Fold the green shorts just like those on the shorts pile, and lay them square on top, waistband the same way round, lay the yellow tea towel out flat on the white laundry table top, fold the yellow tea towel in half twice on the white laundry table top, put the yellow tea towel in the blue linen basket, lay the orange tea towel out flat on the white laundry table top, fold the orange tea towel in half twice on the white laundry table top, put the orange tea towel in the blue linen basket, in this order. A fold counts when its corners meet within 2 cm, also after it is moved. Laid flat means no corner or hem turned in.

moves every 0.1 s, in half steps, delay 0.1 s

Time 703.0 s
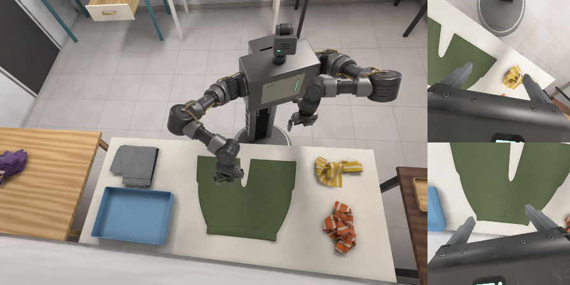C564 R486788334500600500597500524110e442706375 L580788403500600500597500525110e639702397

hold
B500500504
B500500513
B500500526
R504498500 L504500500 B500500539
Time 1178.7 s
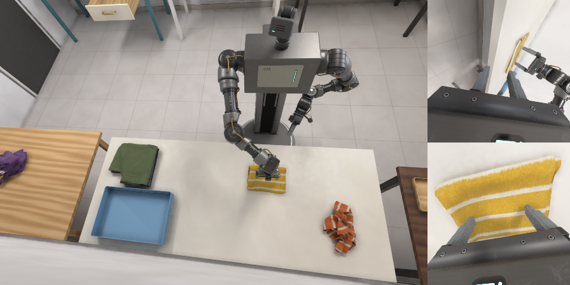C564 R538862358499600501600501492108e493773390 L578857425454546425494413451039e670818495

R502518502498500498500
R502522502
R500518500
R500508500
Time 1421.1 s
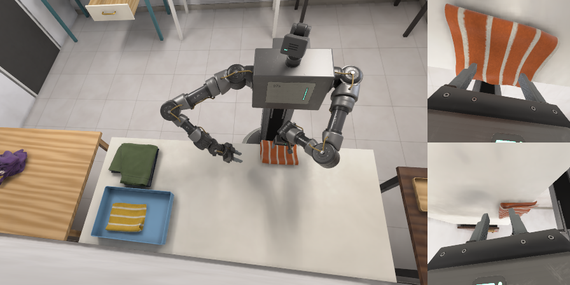C564 R502845387570571493488522597043e413759423 L565855404487599501401487510085e602765351

R521506534476476502500 L537482508504500520493
R521506534476476502500 L539484508502500520500
R521506534474474503500 L541488508502500520493
R521506534474474503500 L539492508502500520500
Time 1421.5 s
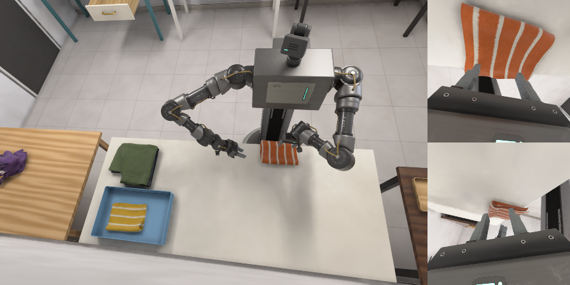C564 R507847394570571493470539587043e413761424 L573851405473596503404473510071e621770348

R523506534474474503500 L537496510502500520494
R525506534474474503500 L535498511502500520500
R528508535474474503500 L533500511502500520494
R527506533476476500500e506516495 L533502513502500520500e679554583
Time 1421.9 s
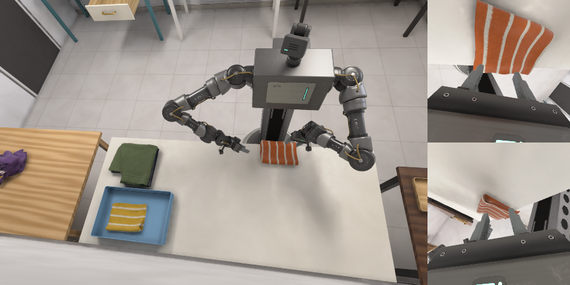C564 R512848401570571493454553571043e414765425 L581850407460592505409460509059e653782356

R528506535476476500500e508518495 L536504515502500520494e677544605
R528508535474476503500e508522497 L536504515502500520500
R528508535474474503500 L534504515502500520494
R528510535474474501500 L532506515502500522500
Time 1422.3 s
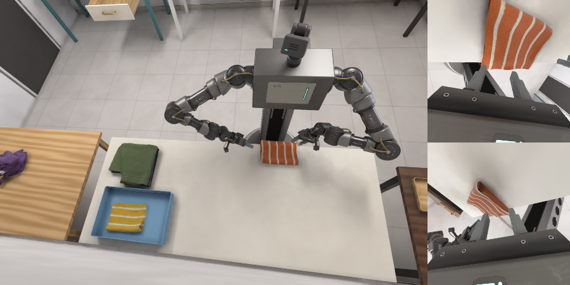C564 R518850408570571492442564551043e415769424 L588851410448585506415448508047e686789378

R530510535474474501500 L527508513502500522495
R532514535474476501500 L521510514500500522500
R531516533476476502500 L516512515500500520500
R533526533478478502500 L510522515502500518500
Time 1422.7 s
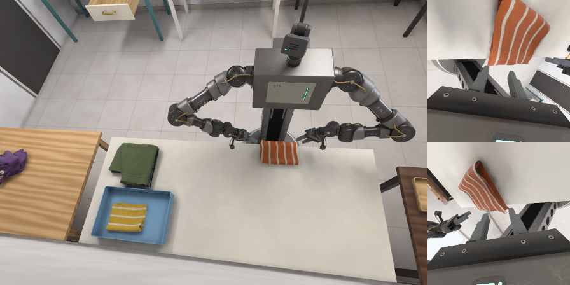C564 R524852416571570492434571526043e418777424 L594853413436577507424436507042e702788399

R531532531480482502500 L503530512501500514500
R527534527486486501500 L499532510501500510500
R518528520492490501500 L499526508501500508500
R509516509496496500500 L498516504
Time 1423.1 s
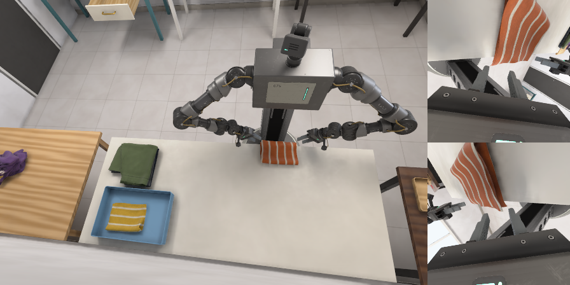C564 R530859421571570493431572509043e422785424 L595859416430571508430429507042e704789405

hold
R500500500
hold
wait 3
L498500500
